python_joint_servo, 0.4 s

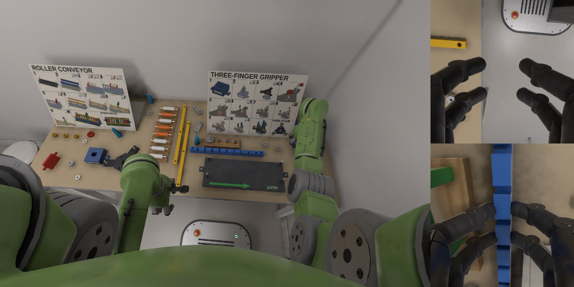R joints 14 8 37 47 135 108 41, 542 -360 38, 1 -19 -98, -1 98 -19, 10, tips 18 -12 146, 18 14 146, -18 14 146, -18 -12 146. L joints -7 -66 52 126 60 -148 71, 217 180 162, 0 0 -100, -100 -6 0, 33, tips 18 25 146, 18 -25 147, -18 -25 147, -18 25 147. Torso joints 764. Base. Camera 97 4 812, 47 4 -88, 8 -100 0
right.servo_j([0.245, 0.139, 0.643, 0.827, 2.356, 1.890, 0.711])
right.gripper.move(0.010)
right.move_thumb(0.018, -0.012, 0.146)
right.move_index(0.018, 0.014, 0.146)
right.move_middle(-0.018, 0.014, 0.146)
right.move_ring(-0.018, -0.012, 0.146)
left.servo_j([-0.126, -1.153, 0.911, 2.205, 1.046, -2.578, 1.231])
left.gripper.move(0.033)
left.move_thumb(0.018, 0.025, 0.146)
left.move_index(0.018, -0.025, 0.147)
left.move_middle(-0.018, -0.025, 0.147)
left.move_ring(-0.018, 0.025, 0.147)
torso.move(0.764)
base.move(0.000, 0.000, 0.000)

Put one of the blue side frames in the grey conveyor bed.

right.servo_j([0.222, 0.007, 0.804, 0.933, 2.230, 2.080, 0.697])
right.gripper.move(0.000)
right.move_thumb(0.018, 0.006, 0.137)
right.move_index(0.018, -0.014, 0.132)
right.move_middle(-0.018, -0.015, 0.132)
right.move_ring(-0.018, 0.014, 0.131)
left.servo_j([-0.126, -1.154, 0.908, 2.209, 1.045, -2.576, 1.228])
left.move_thumb(0.018, 0.024, 0.146)
left.move_index(0.018, -0.025, 0.146)
left.move_middle(-0.018, -0.025, 0.146)
left.move_ring(-0.018, 0.025, 0.146)
